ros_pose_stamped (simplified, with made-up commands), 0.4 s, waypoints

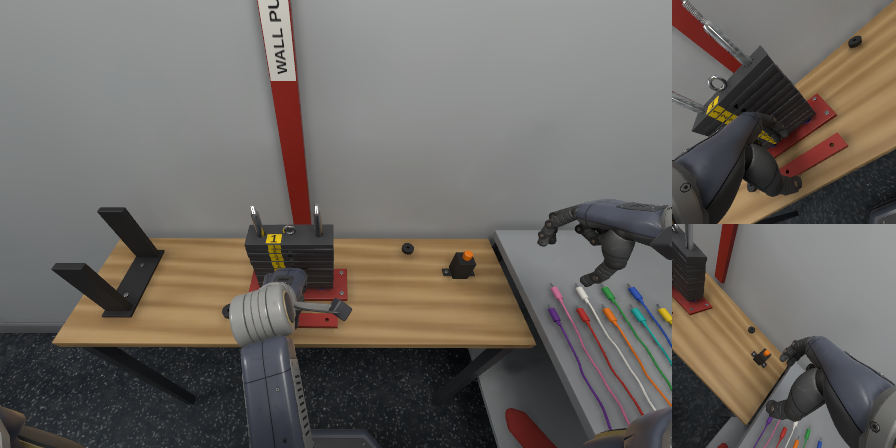R 375 -366 1052, 0 1 -100, 96 26 1, 63, tips 15 7 124, 24 86 125, 7 86 125, -10 40 66, -21 39 60. L 388 81 863, 1 3 -100, -100 1 -1, 63, tips 15 -8 124, 24 -86 125, 6 -86 125, -10 -41 66, -22 -39 60. Base. Head 0 48. Camera 111 -1 1421, 67 0 -74, 0 -100 0
right_pose: {position: {x: 0.3749, y: -0.3658, z: 1.0517}, orientation: {x: -0.607, y: -0.795, z: -0.004, w: 0.001}}
right_gripper: {position: 0.0634}
right_thumb: {thumb_x: 0.0148, thumb_y: 0.0074, thumb_z: 0.1242}
right_index: {index_x: 0.0237, index_y: 0.0856, index_z: 0.1254}
right_middle: {middle_x: 0.0066, middle_y: 0.0860, middle_z: 0.1254}
right_ring: {ring_x: -0.0101, ring_y: 0.0402, ring_z: 0.0662}
right_little: {little_x: -0.0214, little_y: 0.0389, little_z: 0.0597}
left_pose: {position: {x: 0.3879, y: 0.0812, z: 0.8633}, orientation: {x: -0.702, y: 0.712, z: 0.005, w: 0.014}}
left_gripper: {position: 0.0632}
left_thumb: {thumb_x: 0.0147, thumb_y: -0.0078, thumb_z: 0.1245}
left_index: {index_x: 0.0242, index_y: -0.0860, index_z: 0.1250}
left_middle: {middle_x: 0.0061, middle_y: -0.0860, middle_z: 0.1249}
left_ring: {ring_x: -0.0098, ring_y: -0.0406, ring_z: 0.0661}
left_little: {little_x: -0.0216, little_y: -0.0395, little_z: 0.0597}
base: {forward: 0.0000, left: 0.0000, turn_left: 0.000}
head: {pan: 0.000, tilt: 0.832}

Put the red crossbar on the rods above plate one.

right_pose: {position: {x: 0.3752, y: -0.3663, z: 1.0517}, orientation: {x: -0.607, y: -0.794, z: -0.004, w: 0.001}}
right_thumb: {thumb_x: 0.0148, thumb_y: 0.0069, thumb_z: 0.1243}
right_index: {index_x: 0.0237, index_y: 0.0857, index_z: 0.1259}
right_middle: {middle_x: 0.0066, middle_y: 0.0859, middle_z: 0.1254}
right_ring: {ring_x: -0.0102, ring_y: 0.0399, ring_z: 0.0658}
right_little: {little_x: -0.0207, little_y: 0.0394, little_z: 0.0599}
left_pose: {position: {x: 0.3962, y: 0.0793, z: 0.8108}, orientation: {x: -0.702, y: 0.712, z: -0.003, w: 0.005}}
left_gripper: {position: 0.0634}
left_thumb: {thumb_x: 0.0145, thumb_y: -0.0078, thumb_z: 0.1244}
left_index: {index_x: 0.0241, index_y: -0.0867, index_z: 0.1259}
left_ring: {ring_x: -0.0099, ring_y: -0.0406, ring_z: 0.0654}
left_little: {little_x: -0.0215, little_y: -0.0395, little_z: 0.0598}
base: {forward: 0.0000, left: -0.0001, turn_left: 0.000}
head: {pan: 0.002, tilt: 0.832}
